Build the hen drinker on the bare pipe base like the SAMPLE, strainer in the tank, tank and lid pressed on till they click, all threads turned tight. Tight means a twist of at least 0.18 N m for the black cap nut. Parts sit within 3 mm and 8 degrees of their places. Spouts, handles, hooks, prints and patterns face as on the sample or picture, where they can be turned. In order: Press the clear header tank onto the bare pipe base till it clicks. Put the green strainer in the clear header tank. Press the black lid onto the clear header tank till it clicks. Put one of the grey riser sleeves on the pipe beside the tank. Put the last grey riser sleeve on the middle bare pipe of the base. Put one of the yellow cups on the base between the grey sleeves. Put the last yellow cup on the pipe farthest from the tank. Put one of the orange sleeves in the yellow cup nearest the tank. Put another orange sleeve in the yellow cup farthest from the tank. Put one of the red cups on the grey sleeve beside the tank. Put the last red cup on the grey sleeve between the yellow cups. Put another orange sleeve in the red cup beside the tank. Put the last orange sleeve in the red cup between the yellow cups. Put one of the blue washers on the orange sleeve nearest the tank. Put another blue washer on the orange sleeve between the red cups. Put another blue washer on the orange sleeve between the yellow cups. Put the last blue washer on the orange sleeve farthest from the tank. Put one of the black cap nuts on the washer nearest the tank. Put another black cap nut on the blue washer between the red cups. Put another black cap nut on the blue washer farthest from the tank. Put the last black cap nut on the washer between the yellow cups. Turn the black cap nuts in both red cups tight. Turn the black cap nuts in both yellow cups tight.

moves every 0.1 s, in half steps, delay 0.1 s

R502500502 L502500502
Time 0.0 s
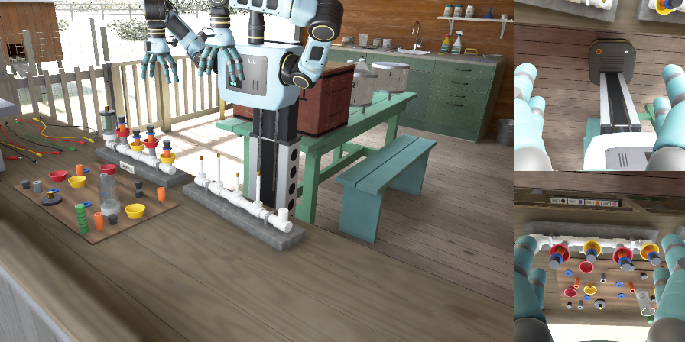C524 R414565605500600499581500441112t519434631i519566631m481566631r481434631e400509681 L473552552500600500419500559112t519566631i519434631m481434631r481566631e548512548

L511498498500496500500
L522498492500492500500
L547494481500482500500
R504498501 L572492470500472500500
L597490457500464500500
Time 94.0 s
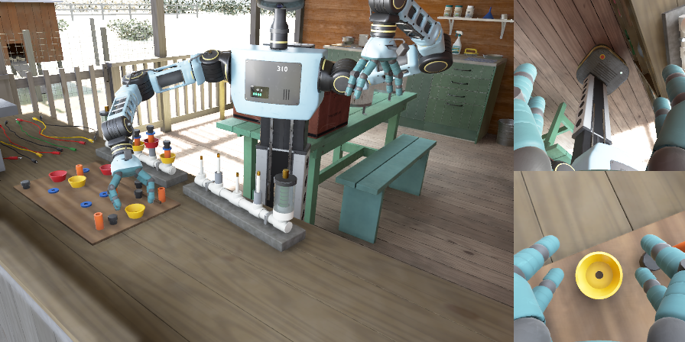C524 R418632494532576443413500451070t518458631i519544631m481543631r481456631e397573601 L577552506500600500407500463112t519566631i519434631m481434631r481566631e630532548

Rt500505500i500493500m500493500r500507500
Rt500505500i500495500r500505500
Rt500505500
Rt500501500i500498500m500498500
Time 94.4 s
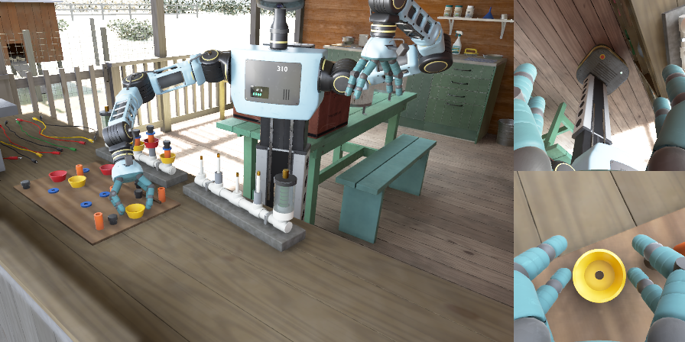C524 R418635494532576443413500452056t518464631i519537631m481536631r481463631e397575600 L577552506500600500407500463112t519566631i519434631m481434631r481566631e630532548

Rt500505499i500491499m500491499r500509499
R502490502t500501500i500499500m500499500r500501500
R502482502t500505499i500493499m500493499r500507499
R500470502t500499500i500502500m500501500r500500501
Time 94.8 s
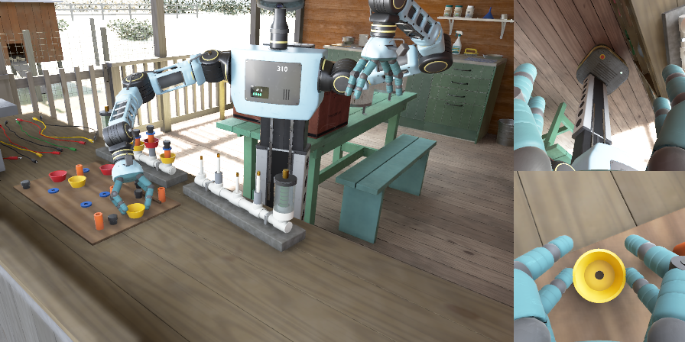C524 R418635494532576443412500452047t518468631i519531631m481532631r481467631e397575600 L577552506500600500407500462112t519566631i519434631m481434631r481566631e630532548

R500462502
R500462500m500501501
R500468500t500499501r500501500
R502480502
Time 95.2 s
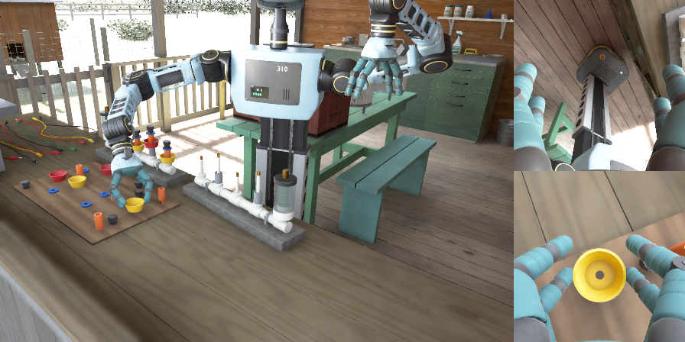C524 R418629494532576443412500452048t518468631i519532631m481534631r481467632e396573601 L577552506500600500407500463112t519566631i519434631m481434631r481566631e630532548

Rm500499500
hold
R500496502
hold
Rr500500499
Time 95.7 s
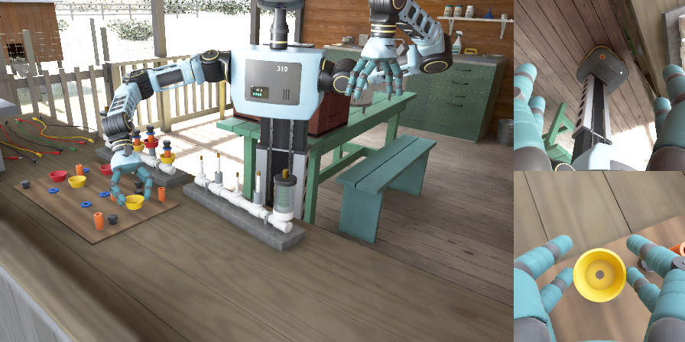C524 R418627494532576443413500452049t518467631i519533631m481533631r481467632e396572601 L577552506500600500407500462112t519566631i519434631m481434631r481566631e630532548

hold
R504498503m500499499
R514494501498502500500
R529486500500506500500
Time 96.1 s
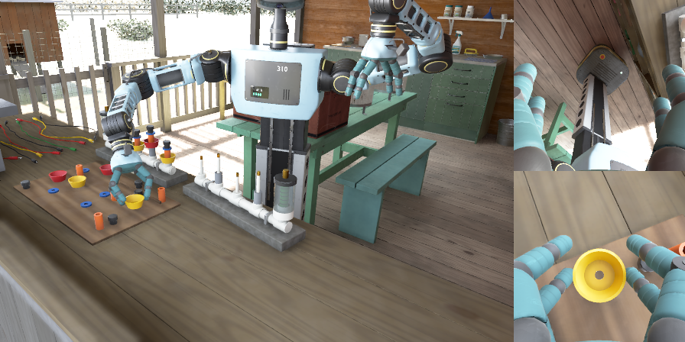C524 R418627494532575443412500452049t518467631i519533631m481533631r481466631e396572601 L577552506500600500407500462112t519566631i519434631m481434631r481566631e630532548

R553474499500512500500r500501500
R578464500500516500500
R600454498500520500500m500499500
R617446498500524500500
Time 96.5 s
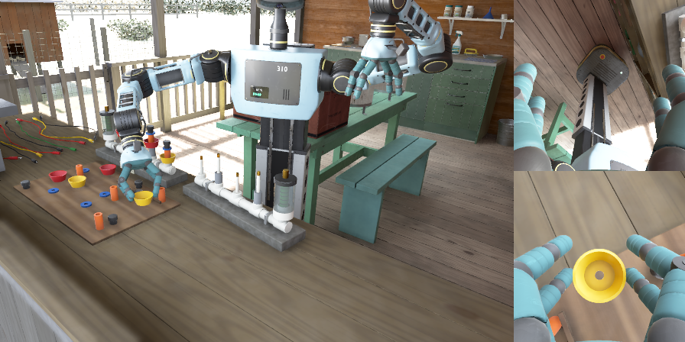C524 R429623493527576440409500459049t518467631i519533631m481533631r481467631e396571601 L577552506500600500407500462112t519566631i519434631m481434631r481566631e630532548

R625442498500526500500m500499501
R629440496498528500500
R629440496498528500500r500502501
R629438496498528500500
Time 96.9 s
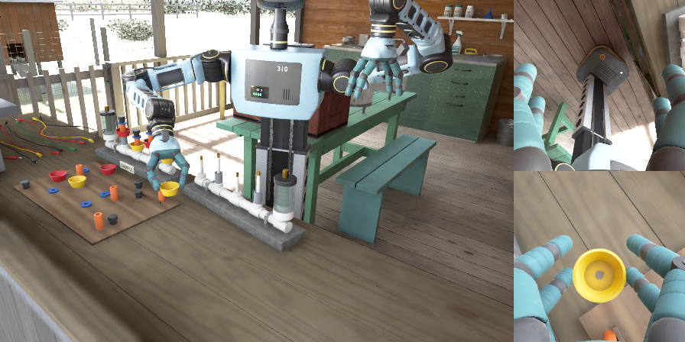C524 R446615493519576438405500470049t518467631i519533631m481533631r481467631e397570596 L577552506500600500407500463112t519566631i519434631m481434631r481566631e630532548

R629438496498528498500e544498407
R631438497498528498500
R631442499500528500500
R629446498500528500500m500499499r500501499
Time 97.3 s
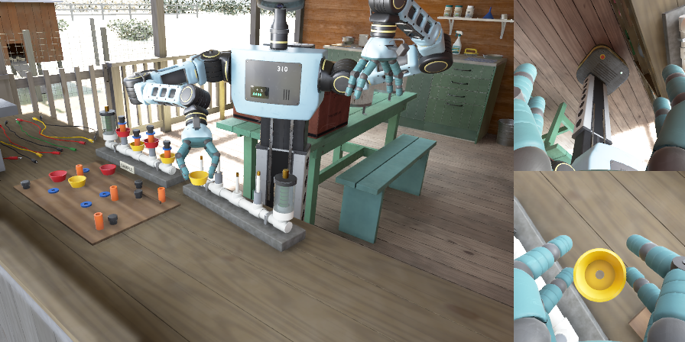C524 R466605492510575435401500485049t518467631i519533631m481533632r481467632e403571582 L577552506500600500407500463112t519566631i519434631m481434631r481566631e630532548

R618456500500524500500
R600470500498522500500
R573488501498516500500m500498500
R547502502
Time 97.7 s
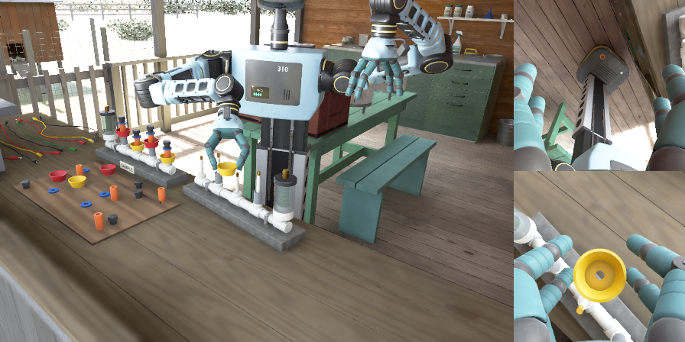C524 R486599492500575434400500499049t518467631i519533631m481533631r481467631e419569564 L577552506500600500407500463112t519566631i519434631m481434631r481566631e630532548

R524506503
R509504504500502500500
hold
hold
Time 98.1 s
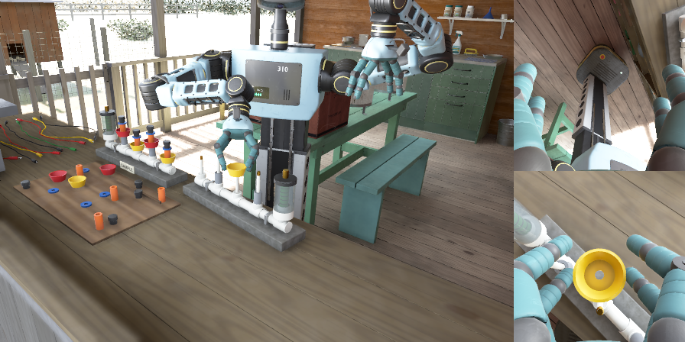C524 R489600492499575434400500502049t518467631i519533631m481533631r481467631e421570562 L577552506500600500407500463112t519566631i519434631m481434631r481566631e630532548

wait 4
R497500504
Rr500502500
hold
R497498504
hold
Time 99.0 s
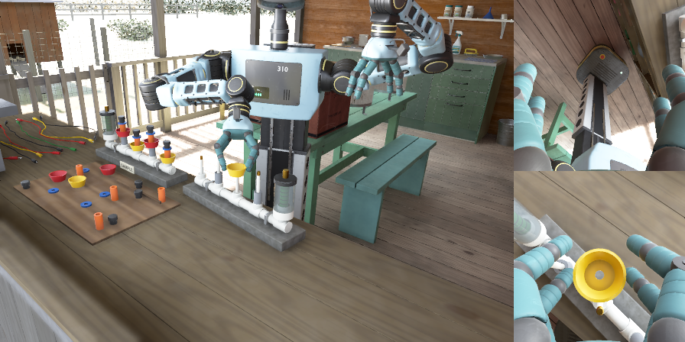C524 R489600492499575434400500502049t518467631i519533631m481533631r481467631e421570562 L577552506500600500407500463112t519566631i519434631m481434631r481566631e630533548

Rm500499499
hold
R498500508
R499500516
R500500531m500498500
